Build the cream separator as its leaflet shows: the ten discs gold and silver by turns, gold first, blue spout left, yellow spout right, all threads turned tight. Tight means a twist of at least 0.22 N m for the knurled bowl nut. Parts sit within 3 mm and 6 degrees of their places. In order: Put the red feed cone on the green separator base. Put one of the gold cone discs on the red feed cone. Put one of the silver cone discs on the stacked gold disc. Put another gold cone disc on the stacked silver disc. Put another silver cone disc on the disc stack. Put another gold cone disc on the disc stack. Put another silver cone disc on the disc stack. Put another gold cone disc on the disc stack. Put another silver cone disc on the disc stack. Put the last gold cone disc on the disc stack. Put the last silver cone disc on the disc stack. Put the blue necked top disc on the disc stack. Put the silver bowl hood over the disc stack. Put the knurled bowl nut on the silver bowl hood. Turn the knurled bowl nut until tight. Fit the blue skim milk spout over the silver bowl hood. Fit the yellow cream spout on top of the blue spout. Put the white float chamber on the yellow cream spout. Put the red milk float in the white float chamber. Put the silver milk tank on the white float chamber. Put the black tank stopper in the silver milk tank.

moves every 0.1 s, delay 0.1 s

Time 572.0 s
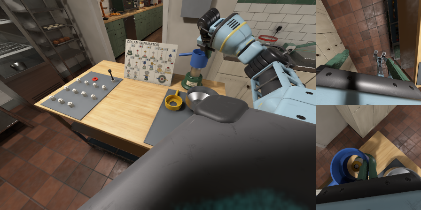C548 R578573417539587531562500421005e596548337 L358557240500600500577500564110e378524169 E460548

hold
R499507500
R499515501
R499523501
R500528501
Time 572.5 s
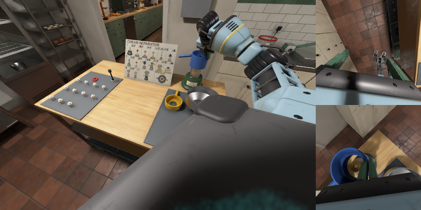C548 R578578417539587531562500421005e596549336 L358557240500600500577500564110e378524169 E460548

R500530500
R500529500
R500524500
R500518499
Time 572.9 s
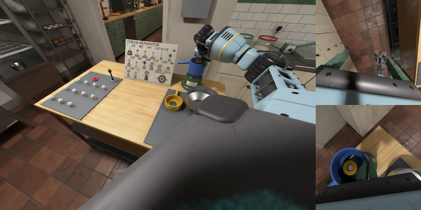C548 R578589417539587531561500421005e597551335 L358557240500600500577500564110e378524169 E460548

R500511499
R500506500
R500503500
hold
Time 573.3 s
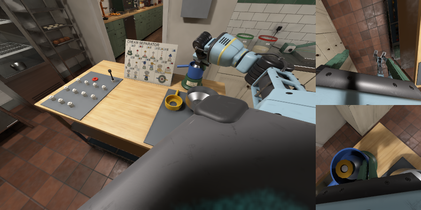C548 R578595417539587531561500421005e598552335 L358557240500600500577500564110e378524169 E460548

hold
R500500500500500500510
R500500500500500500508
hold
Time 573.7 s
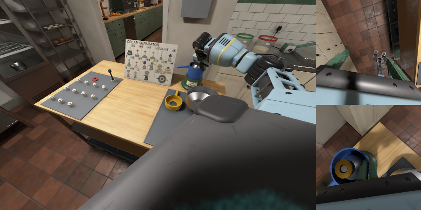C548 R578595417539587531561500421012e598553335 L358557240500600500577500564110e378524169 E460548

hold
hold
hold
R500487501
R499475500500499500512
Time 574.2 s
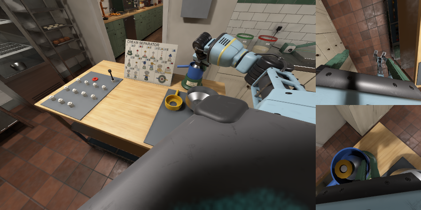C548 R578595417539587531561500421013e598553335 L358557240500600500577500564110e378524169 E460548

R497474498500497500500
R493481494500494500500
R482492484500483500500
R471503475500473500500
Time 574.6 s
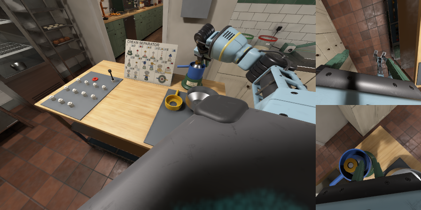C548 R576586416538587533565500424025e599550335 L358557240500600500577500564110e378524169 E460548

R465511468499467500500
R462516465499465500500
R460519463499464500500
R460520463499464500500
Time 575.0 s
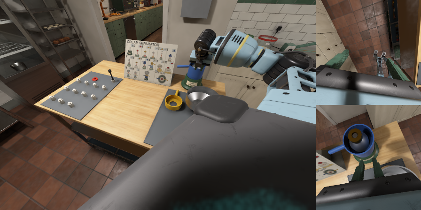C548 R562589403520586546592500461025e609548327 L358557240500600500577500564110e378524169 E460548

R460520463499463500500
R461520462499463501500
R461520462499464501500
R461519461499464500500
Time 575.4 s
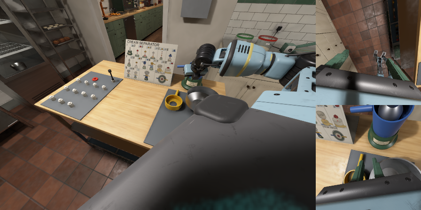C548 R545597387494586550599500514025e616544321 L358557240500600500577500564110e378524169 E460548

R461520461499464500500
R462520461499465501500
R463521462499466501500
R467521464500468500500
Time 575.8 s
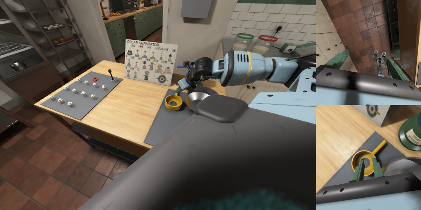C548 R527606369467587537574500567025e616545321 L358557240500600500577500564110e378524169 E460548

R476520473500476500500
R485518483499485500500
R493513492499493501500
R498508497
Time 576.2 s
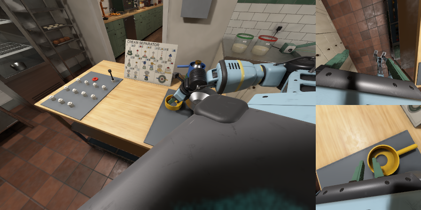C548 R518614359457587526551500586025e613548323 L358557240500600500577500564110e378524169 E460548

R500503499500500500500
R500501500
hold
hold
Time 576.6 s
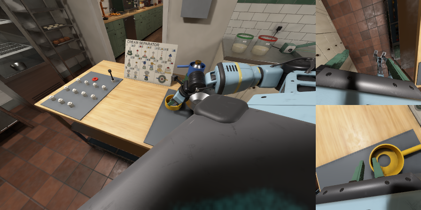C548 R517616358456587525549500587025e613548323 L358557240500600500577500564110e378524169 E460548

hold
R500510500
R499520501
R499523501
R500520501
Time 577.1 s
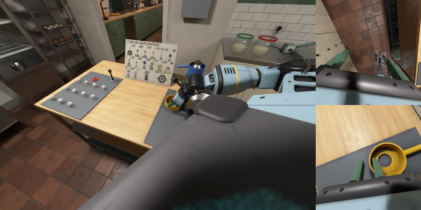C548 R517620358456587525550500587025e612550324 L358557240500600500577500564110e378524169 E460548

R500514500
R500507501500500500476
hold
hold
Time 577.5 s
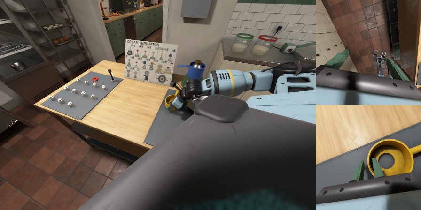C548 R517626359456587525550500587021e611552325 L358557240500600500577500564110e378524169 E460548

hold
hold
hold
R500485500
R500468500
